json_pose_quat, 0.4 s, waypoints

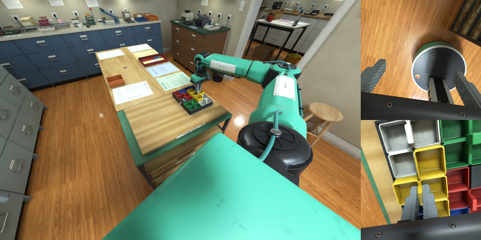R 533 -611 87, 0 0 -100, 19 98 0, 7. L 419 263 253, 0 0 -100, 0 -100 0, 110. Camera 112 -55 567, 48 -45 -75, -68 -73 0
{"right": {"position": [0.533, -0.611, 0.087], "rotation": [0.001, 0.098, 0.995, 0.002], "gripper": 0.007}, "left": {"position": [0.419, 0.263, 0.253], "rotation": [0.001, -1.000, 0.000, 0.001], "gripper": 0.110}}

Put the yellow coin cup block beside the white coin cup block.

{"right": {"position": [0.533, -0.610, 0.076], "gripper": 0.000}, "left": {"rotation": [0.000, -1.000, 0.000, 0.001]}}
